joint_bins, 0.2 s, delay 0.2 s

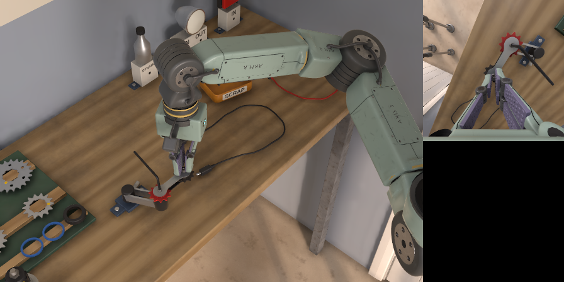R joints 56 106 -73 100 -71 103 -51, 699 -27 99, 0 0 -100, 99 16 0, 6. Torso joints 547. Camera 360 633 940, 27 -63 -72, -92 -39 0

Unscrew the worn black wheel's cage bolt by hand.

126 128 128 126 128 129 40 0 127
